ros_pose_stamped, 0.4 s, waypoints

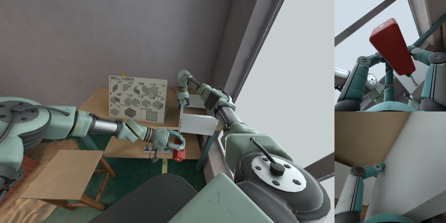R 579 -507 859, 1 0 -100, 69 72 1, 7, tips 0 -19 145, 4 6 145, -5 6 144. L 300 -274 928, -46 -76 -46, 30 36 -89, 24, tips 0 47 145, 7 -4 141, -2 -4 145. Base. Head -34 40. Camera 92 -47 1379, 63 -43 -65, -57 -82 0
right_pose: {position: {x: 0.5793, y: -0.5067, z: 0.8593}, orientation: {x: 0.372, y: 0.928, z: 0.003, w: 0.003}}
right_gripper: {position: 0.0065}
right_thumb: {thumb_x: 0.0000, thumb_y: -0.0193, thumb_z: 0.1450}
right_index: {index_x: 0.0040, index_y: 0.0056, index_z: 0.1454}
right_middle: {middle_x: -0.0048, middle_y: 0.0059, middle_z: 0.1440}
left_pose: {position: {x: 0.3002, y: -0.2745, z: 0.9276}, orientation: {x: -0.259, y: -0.814, z: 0.505, w: 0.124}}
left_gripper: {position: 0.0238}
left_thumb: {thumb_x: 0.0000, thumb_y: 0.0471, thumb_z: 0.1451}
left_index: {index_x: 0.0072, index_y: -0.0045, index_z: 0.1408}
left_middle: {middle_x: -0.0016, middle_y: -0.0038, middle_z: 0.1447}
base: {forward: 0.0000, left: 0.0000, turn_left: 0.000}
head: {pan: -0.602, tilt: 0.702}

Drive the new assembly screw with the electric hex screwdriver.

right_pose: {position: {x: 0.5780, y: -0.5058, z: 0.8446}, orientation: {x: 0.373, y: 0.928, z: 0.002, w: 0.001}}
right_gripper: {position: 0.0521}
right_thumb: {thumb_x: 0.0000, thumb_y: 0.0204, thumb_z: 0.1142}
right_index: {index_x: -0.0364, index_y: -0.0213, index_z: 0.0882}
right_middle: {middle_x: 0.0343, middle_y: -0.0197, middle_z: 0.0905}
left_pose: {position: {x: 0.3077, y: -0.2784, z: 0.9276}, orientation: {x: -0.263, y: -0.816, z: 0.501, w: 0.116}}
left_gripper: {position: 0.0327}
left_thumb: {thumb_x: 0.0000, thumb_y: -0.0050, thumb_z: 0.1201}
left_index: {index_x: -0.0253, index_y: 0.0151, index_z: 0.1029}
left_middle: {middle_x: 0.0309, middle_y: 0.0230, middle_z: 0.1032}
base: {forward: 0.0000, left: -0.0001, turn_left: 0.000}
